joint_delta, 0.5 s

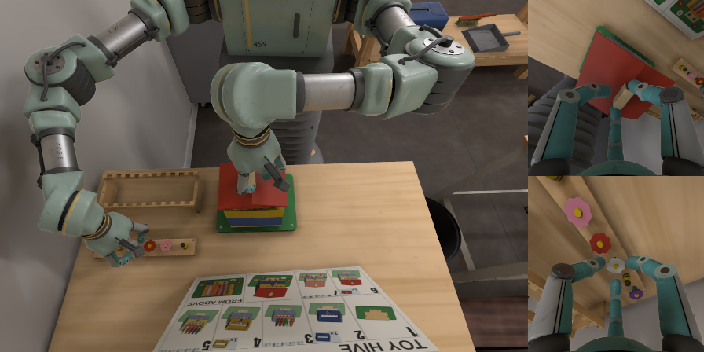R joints 92 39 -104 65 -114 93 -127, 615 -347 55, 3 -4 -100, 57 -82 5, 36, tips 0 -26 147, 23 13 147, -23 13 147. L joints 102 9 -87 87 -118 118 15, 485 -23 216, 0 1 -100, 92 -40 -1, 34, tips 0 29 146, 14 -9 142, -25 -15 147. Torso joints 319. Base. Camera 734 23 705, -46 -6 -89, -7 100 -3

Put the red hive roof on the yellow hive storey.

R500500500500500500500501t500500500i500500500m500500500 L487502497509494490510484t500491497i500500500m508512496 B500500500
